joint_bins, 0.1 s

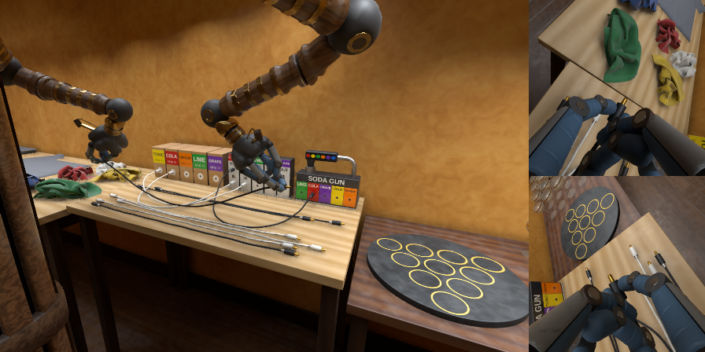R joints 45 79 -130 125 49 -110 -8, 473 -348 180, 12 -69 -71, -12 70 -70, 0, tips 0 22 147, 14 1 178, 0 -24 103, -15 -1 179. L joints 64 71 -127 127 32 -115 -27, 468 428 179, 12 69 -72, 12 71 70, 0, tips 0 -22 147, 14 0 178, 0 25 103, -15 0 179. Torso joints 524. Base. Camera -224 -607 429, 87 39 -29, 41 -91 1

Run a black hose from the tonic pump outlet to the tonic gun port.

129 136 124 133 120 136 117 0 128 128 128 128 128 128 128 128 128 128 128 128 116 129 129 131 126 128 122 0 128 128 128 128 128 128 128 128 128 128 128 128 128 128 128 128
